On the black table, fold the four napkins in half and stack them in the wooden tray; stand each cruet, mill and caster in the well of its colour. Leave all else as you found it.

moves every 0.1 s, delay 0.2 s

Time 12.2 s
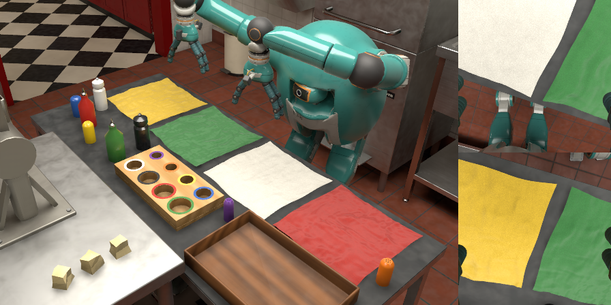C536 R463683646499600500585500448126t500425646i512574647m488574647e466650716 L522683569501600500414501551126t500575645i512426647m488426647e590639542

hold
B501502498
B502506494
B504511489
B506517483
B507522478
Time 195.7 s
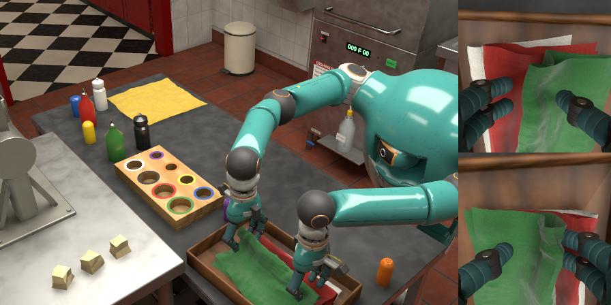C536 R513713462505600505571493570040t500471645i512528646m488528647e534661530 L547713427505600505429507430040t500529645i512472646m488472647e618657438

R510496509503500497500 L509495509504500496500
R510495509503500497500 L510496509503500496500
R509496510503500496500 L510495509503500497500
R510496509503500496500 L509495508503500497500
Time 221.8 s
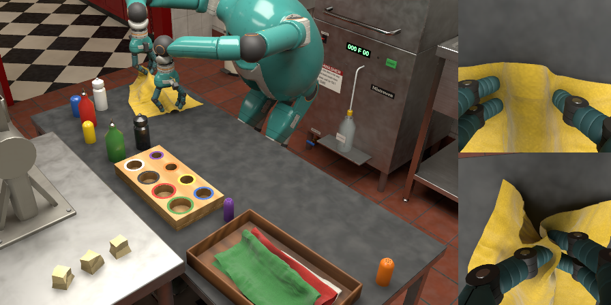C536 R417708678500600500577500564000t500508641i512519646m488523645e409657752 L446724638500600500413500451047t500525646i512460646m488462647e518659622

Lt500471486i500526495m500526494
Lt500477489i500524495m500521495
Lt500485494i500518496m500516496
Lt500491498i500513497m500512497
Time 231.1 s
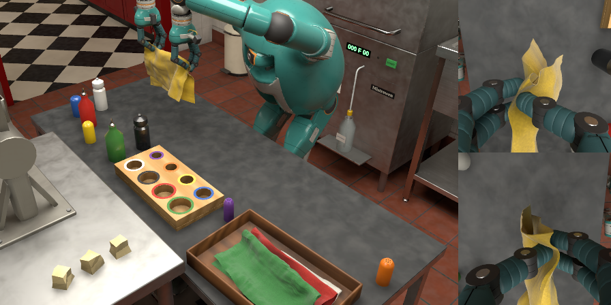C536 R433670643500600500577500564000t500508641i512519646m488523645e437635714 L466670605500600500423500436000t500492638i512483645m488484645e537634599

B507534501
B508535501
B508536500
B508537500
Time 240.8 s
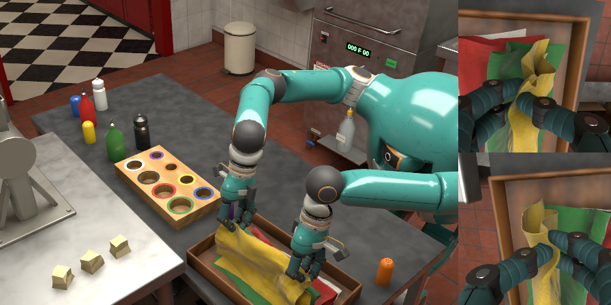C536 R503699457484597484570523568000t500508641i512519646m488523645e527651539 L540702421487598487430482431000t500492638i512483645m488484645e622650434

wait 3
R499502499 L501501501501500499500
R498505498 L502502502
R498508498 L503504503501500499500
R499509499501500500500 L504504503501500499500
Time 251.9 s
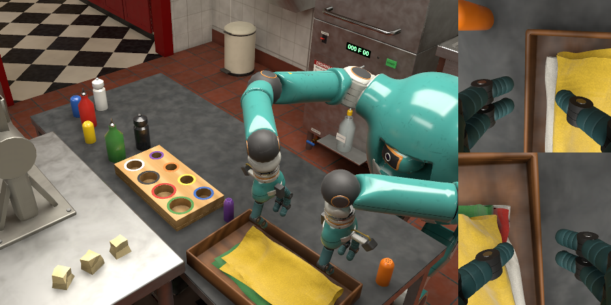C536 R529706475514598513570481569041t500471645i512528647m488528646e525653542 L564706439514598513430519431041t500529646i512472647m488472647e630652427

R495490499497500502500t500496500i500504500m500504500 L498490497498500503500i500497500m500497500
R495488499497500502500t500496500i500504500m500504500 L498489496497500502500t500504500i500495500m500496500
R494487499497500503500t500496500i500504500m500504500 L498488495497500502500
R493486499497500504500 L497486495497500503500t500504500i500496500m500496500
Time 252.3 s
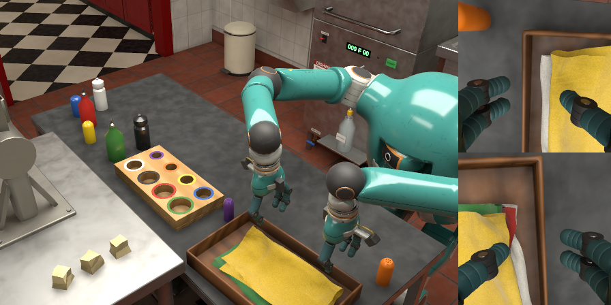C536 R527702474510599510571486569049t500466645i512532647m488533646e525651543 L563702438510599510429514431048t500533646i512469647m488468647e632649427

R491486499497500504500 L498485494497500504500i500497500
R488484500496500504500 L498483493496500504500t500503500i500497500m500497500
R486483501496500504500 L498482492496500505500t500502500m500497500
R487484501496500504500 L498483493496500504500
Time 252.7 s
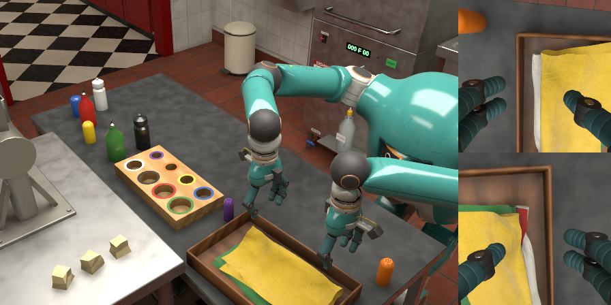C536 R524695474505600505571493570055t500463645i512535647m488536646e525648545 L562696435505600505429507430055t500537646i512465647m488465647e633646427

R491488501 L499487494497500503500
R495494500499500501500 L499493496
R498498500
hold
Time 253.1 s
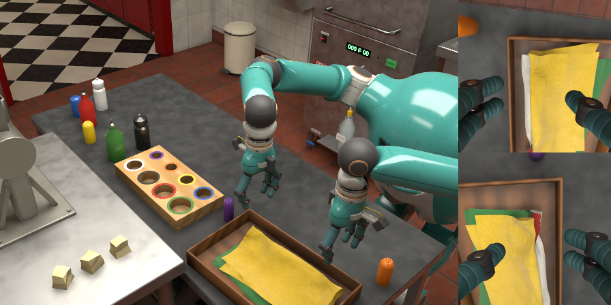C536 R519690474501600500571499570055t500463645i512535647m488536646e525645547 L561689432500600500429500430059t500538646i512463647m488463647e635643427

hold
R497501504 L506501502
R494502509500501500500 L513501504500501500500
R491503514500502500500 L520502506500502500500
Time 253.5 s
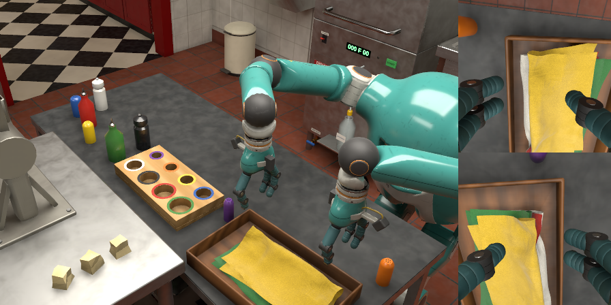C536 R518689474500600500571500570055t500463645i512535647m488536646e525645547 L561689432500600500429500430059t500538646i512463647m488462647e635643427

R490505516500503500500 L525504507500503500500
R488506518500503500500 L528506507500503500500
R488507518500502500500 L527507507500502500500
R489508517500502500500 L526507507500502500500
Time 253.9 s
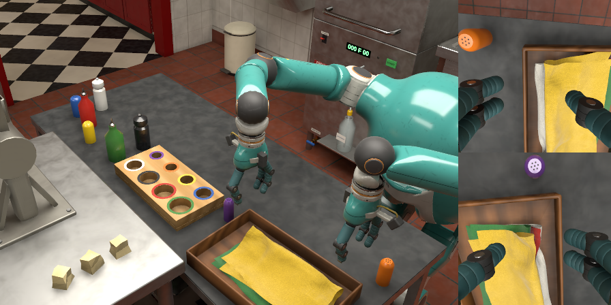C536 R514691480500600500574500568055t500463645i512535647m488536646e522646553 L571691435500600500426500432059t500538646i512463647m488462647e643643424

R489509516 L526508507e523499493
R489510515 L525510506e523499494
R490511515 L525512506
R490514515 L525515507
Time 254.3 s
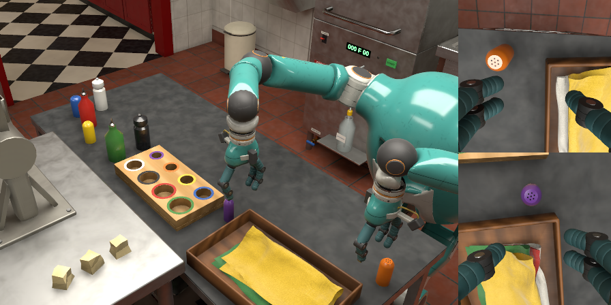C536 R509694487500600500575500566055t500463645i512535647m488536646e519647560 L582694438499600500425499434059t500538646i512463647m488462647e653643420

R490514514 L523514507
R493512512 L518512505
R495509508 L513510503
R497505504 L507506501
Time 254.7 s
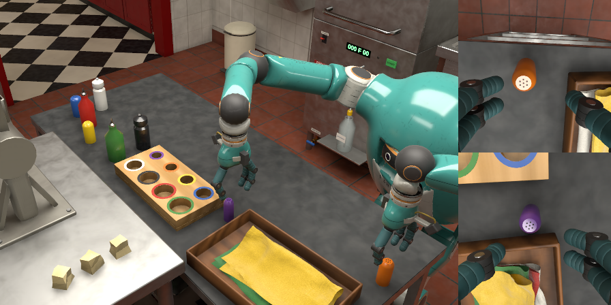C536 R505700494500600500575500566055t500463645i512535647m488536646e517650567 L592700441499600500425499434059t500538646i512463647m488462647e663644418

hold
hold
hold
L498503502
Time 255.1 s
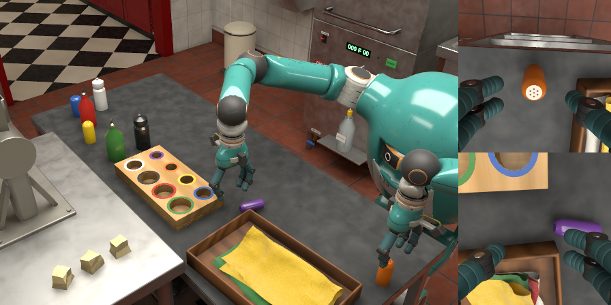C536 R504702495500600500575500566055t500463645i512535647m488536646e517651569 L595702442499600500425500434059t500538646i512463647m488462647e666645417

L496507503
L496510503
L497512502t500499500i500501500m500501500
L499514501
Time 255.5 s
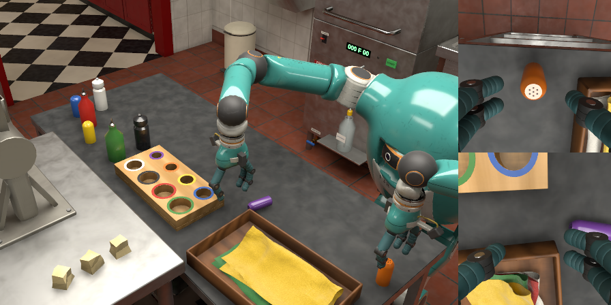C536 R504702495500600500575500566055t500463645i512535647m488536646e517651569 L594704442500600500425500434059t500538646i512463647m488462647e665646417

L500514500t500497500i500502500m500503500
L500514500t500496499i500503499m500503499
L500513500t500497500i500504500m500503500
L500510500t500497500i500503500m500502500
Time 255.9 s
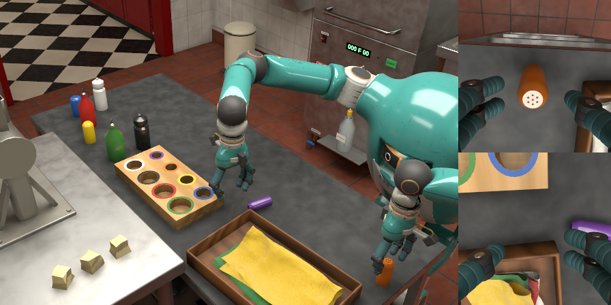C536 R504702495500600500575500566055t500463645i512535647m488536646e517651569 L593710443500600500425500434056t500537646i512464647m488464647e664648416

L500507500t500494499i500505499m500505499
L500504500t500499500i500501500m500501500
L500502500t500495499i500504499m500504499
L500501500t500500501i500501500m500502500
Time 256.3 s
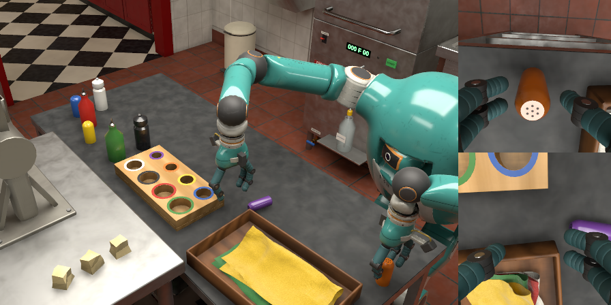C536 R504702495500600500575500566055t500463645i512535647m488536646e517651569 L593714443500600500425500434047t500532645i512469646m488468646e663650416

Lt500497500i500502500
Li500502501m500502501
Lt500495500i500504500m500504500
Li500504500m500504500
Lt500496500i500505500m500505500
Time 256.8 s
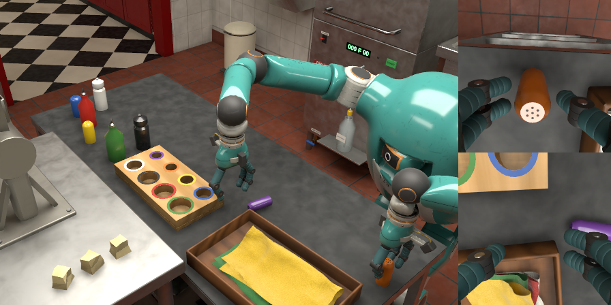C536 R504702495500600500575500566055t500463645i512535647m488536646e517651569 L593714443500600500425500434042t500529645i512471647m488470646e663650416

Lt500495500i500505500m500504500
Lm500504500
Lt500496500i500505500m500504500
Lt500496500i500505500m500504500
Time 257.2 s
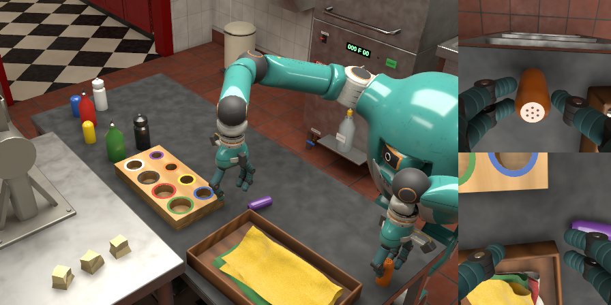C536 R504702495500600500575500566055t500463645i512535647m488536646e517651569 L593714443500600500425500434031t500524645i512476646m488475646e663650416

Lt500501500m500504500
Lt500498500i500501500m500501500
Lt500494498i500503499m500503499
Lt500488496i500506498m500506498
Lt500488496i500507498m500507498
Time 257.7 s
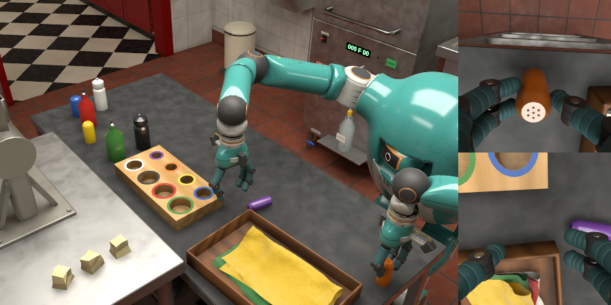C536 R504702495500600500575500566055t500463645i512535647m488536646e517651569 L593714443500600500425500434027t500522646i512480647m488478647e663650416

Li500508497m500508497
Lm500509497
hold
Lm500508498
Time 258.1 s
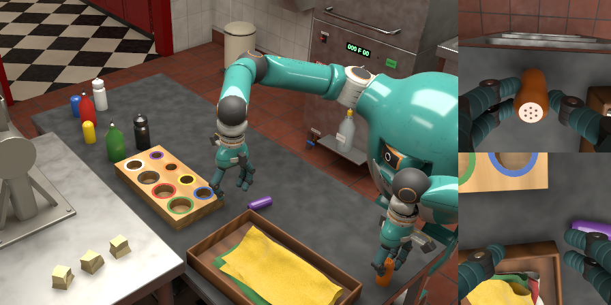C536 R504702495500600500575500566055t500463645i512535647m488536646e517651569 L593714443500600500425500434024t500520645i512480646m488478646e663650416

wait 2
R501499501500497499500 L500498500
R502498501500493498500 L500495500
R503497502499489497500 L500491500
R504497503499487496500 L500489500
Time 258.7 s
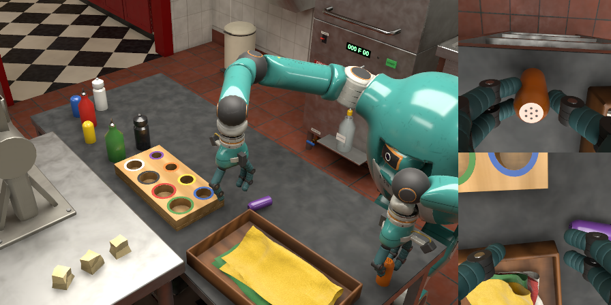C536 R504702495500600500574500567055t500463645i512535647m488536646e517651569 L593714443500600500425500434024t500520645i512480646m488478646e663650416

R505497504499486495500 L500488501
R505497504499485495500 L500489500e501493502
R505498503499485496500 L500489500e500491503
R505498503500485496500 L500489500e500494502
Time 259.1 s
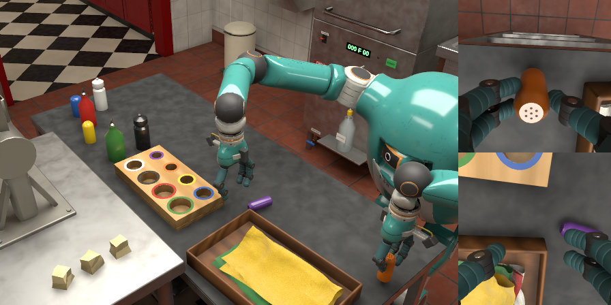C536 R506701496506600499561497579055t500463645i512535647m488536646e516651570 L593710443500600500425500434024t500520645i512480646m488478646e664649416

R506499504500485495500 L500489500
R506499504499485495500 L500490500
R506499504499485495500 L499490500
R507499504499485496500 L498490500
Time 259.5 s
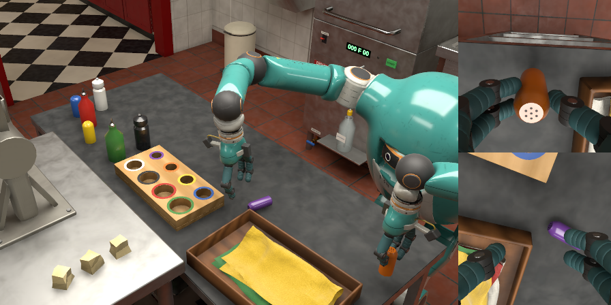C536 R508700498513599501541494591055t500463645i512535647m488536646e516652570 L593705443499600500425500434024t500520645i512480646m488478646e664646417

R507500504499485496500e500499500 L497490501
R507500504499485495500 L497490501
R507500504499485495500 L496491500
R507501504499485495500 L495491500
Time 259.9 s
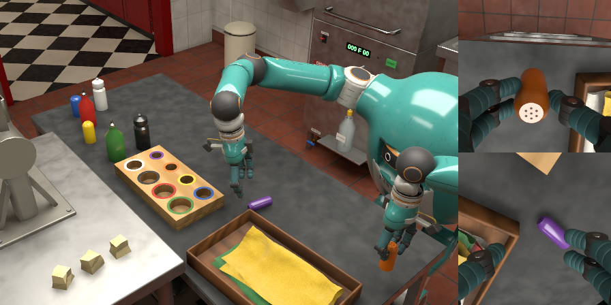C536 R511699500519598503519493598055t500463645i512535647m488536646e516653571 L592701443499600500425500434024t500520645i512480646m488478646e663645417

R507503505500486496500 L494491500
R508504505500486496500 L493491501
R509506505499485495500 L492491501
R509509505499485495500 L492491501
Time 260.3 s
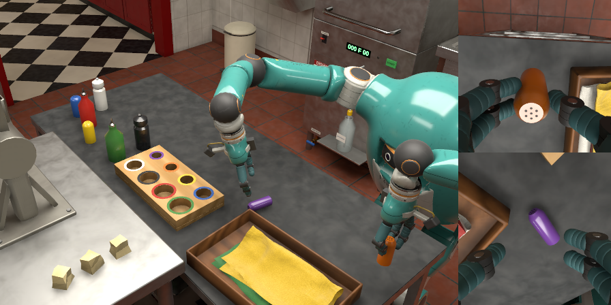C536 R514700502525597507496494600055t500463645i512535647m488536646e516654570 L590697443500600500425500434024t500520645i512480646m488478646e661643418

R509511505499485496500 L491491501
R510512505499485496500 L491491500
R510513506499485495500 L491492500
R510514506500486495500 L491493501
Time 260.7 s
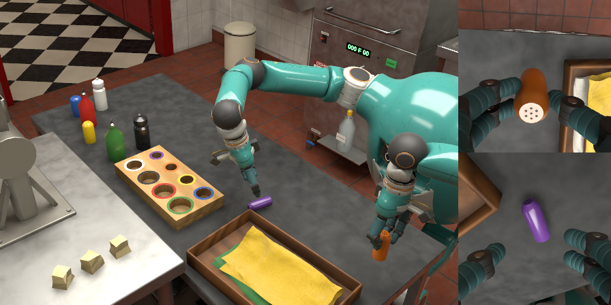C536 R518703504529595512474496596055t500463645i512535647m488536646e515657570 L587693443500600500425500434024t500520645i512480646m488478646e658642419

R508511505500488496500 L491494501
R506508503500491497500 L494495500
R503504501 L497498500
hold
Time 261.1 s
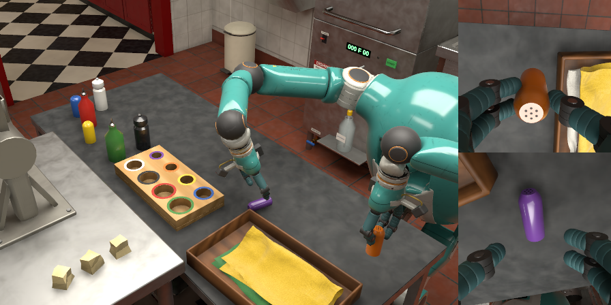C536 R522709507532593518454499589055t500463645i512535647m488536646e514660570 L583690443500600500425500434024t500520645i512480646m488478646e654641421

L500500500
hold
R499501500
R497502498
R494504496500499500500
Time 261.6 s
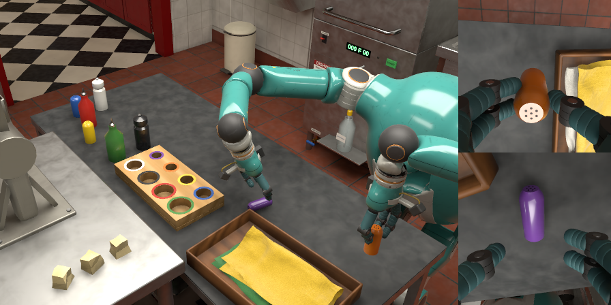C536 R523710507533593519451500587055t500463645i512535647m488536646e514661570 L582689443500600500425500434024t500520645i512480646m488478646e653641421

R491506494
R489507493
R492509494
R495511497t500501500i500499500
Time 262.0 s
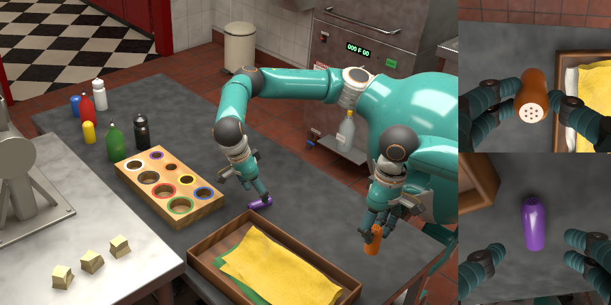C536 R520712505533592519450500587055t500463645i512535647m488536646e515662568 L582689443500600500425500434024t500520645i512480646m488478646e653641421

R500512499t500504500i500497500m500497500
R503513501t500503500e500501504
R504512502t500504500i500496500m500496500
R504510502
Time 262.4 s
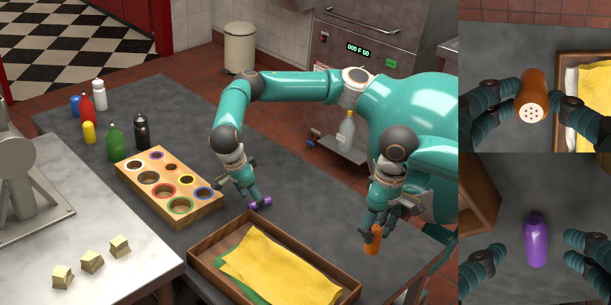C536 R519717504533592519450500587052t500465645i512534647m488535646e515664566 L582689443500600500425500434024t500520645i512480646m488478646e653641421

R503508502t500503500m500498500
R502505501t500508499i500494499m500494499
R501503501t500501500i500499500m500499500
R501502501t500506499i500495499m500495499
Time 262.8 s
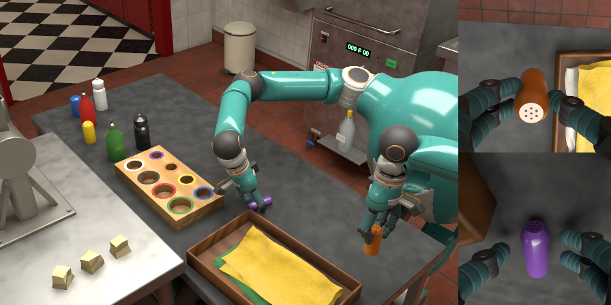C536 R520721505533593519450500587046t500468645i512531647m488532646e514665567 L582689443500600500425500434024t500520645i512480646m488478646e653640421

Rt500499501i500500501m500499501
hold
Rt500502501i500497501m500498501
Rt500505500i500495500m500495500
Rt500506500i500494500m500494500
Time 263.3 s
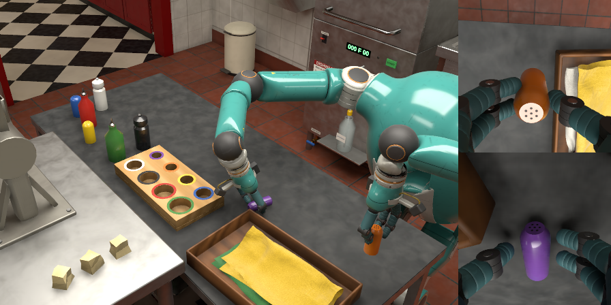C536 R521721505533593519450500587040t500471646i512529647m488528647e514665568 L582689443500600500425500434024t500520645i512480646m488478646e653640421

Rt500506500i500494500m500494500
Rt500505500i500494500m500495500
Rt500506500i500494500m500494500
Rt500501500i500499500m500494500
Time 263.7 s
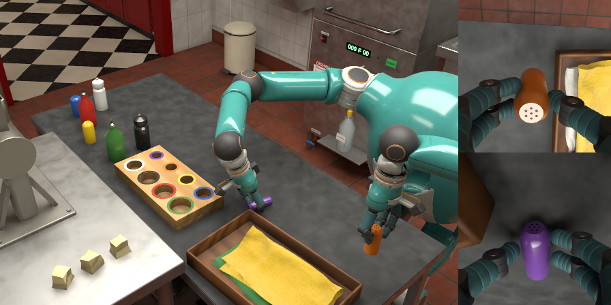C536 R521721505533593519450500587027t500478646i512522647m488522647e514665568 L582689443500600500425500434024t500520645i512480646m488478646e653640421

Rt500502499i500498499m500499499
Rt500507497i500494498m500496498
Rt500514495i500489497m500492497
Rt500517493i500487495m500488496
